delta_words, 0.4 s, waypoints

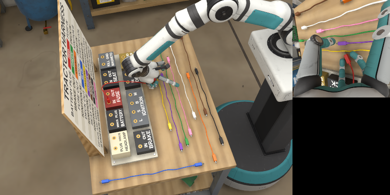R -5 1140 871, 38 81 44, -68 57 -47, 59, tips 0 -38 147, 112 -37 130, 22 27 147, -20 34 147, -112 -36 130. Base. Camera 1171, -4 84 55, 100 5 0

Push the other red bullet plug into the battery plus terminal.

R left 10 up 10 near 4 tipaway 0 open 15t500500500i500500500m506509502r488505501l497499497 B500499500
